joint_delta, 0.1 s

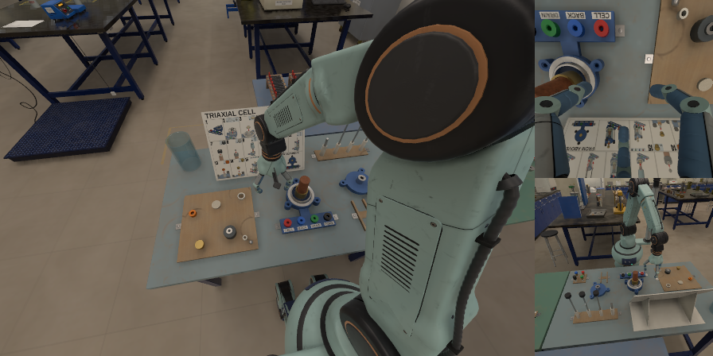R joints -17 16 114 -3 43 -41, 396 127 135, -2 0 -100, 50 87 -1, 89, tips 0 -58 147, 43 25 147, -44 25 147. Torso joints 272. Base. Camera 44 198 683, 56 -9 -82, -16 -99 0

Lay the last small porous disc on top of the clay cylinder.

R444547473494479560480t500509500i490494492m510494493
